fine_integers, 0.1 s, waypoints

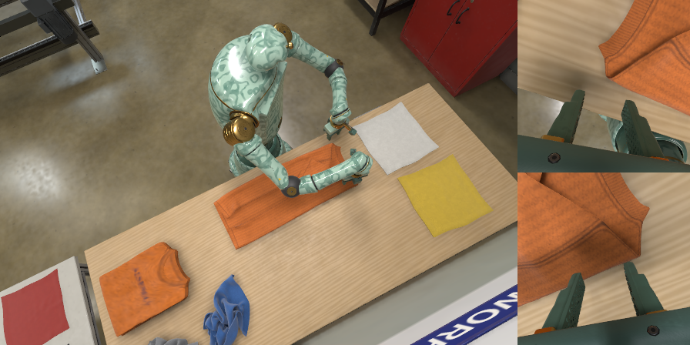R 551 -185 877, 0 -1 -100, 82 57 -1, 46. L 421 23 876, 0 1 -100, -60 -80 -1, 43. Base. Camera 419 -709 2189, -20 31 -93, 94 33 -9
55123,-18540,87745,14610,27795,-104,4568,42128,2251,87637,-29735,9869,51,4331,0,0,0

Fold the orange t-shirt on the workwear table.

55573,-18412,86912,13435,28299,-48,4568,42177,638,86250,-29476,10833,-61,4331,7,7,14
